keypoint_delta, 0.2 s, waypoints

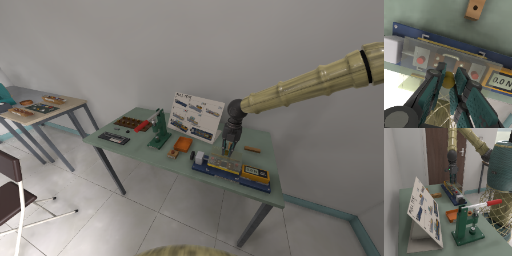R 181 476 474, -6 100 -7, 93 3 -36, 18. Base. Camera 626, 0 57 82, 100 0 0

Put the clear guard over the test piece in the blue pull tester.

R500515499519501495485500508 B500500501
